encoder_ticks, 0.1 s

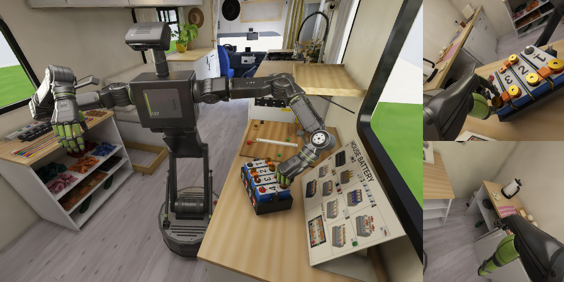R joints 86 63 -46 129 -92 95 -139, 380 -210 382, 0 -1 -100, 92 39 0, 96, tips 15 -12 123, 21 106 124, 4 106 125, -13 107 122, -28 104 102. L joints -35 98 9 74 143 -73 -107, 348 523 135, 0 0 -100, -24 97 0, 5, tips 5 -32 124, 25 -60 125, 7 -44 70, -10 -42 61, -21 -40 57. Torso joints 458. Base. Camera 913 308 726, -82 -10 -56, -7 100 -7
3024,2759,1520,3515,1004,3130,464,96,15,-12,123,21,106,124,4,106,125,-13,107,122,-28,104,102,1647,3157,2152,2887,3678,1215,836,5,5,-32,124,25,-60,125,7,-44,70,-10,-42,61,-21,-40,57,458,0,0,2048

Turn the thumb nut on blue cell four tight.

3024,2759,1520,3515,1004,3130,464,96,15,-12,123,21,106,124,4,106,125,-13,107,122,-28,104,102,1642,3160,2154,2886,3681,1217,834,0,2,-35,124,28,-58,125,7,-44,70,-10,-42,61,-21,-40,57,458,0,0,2048
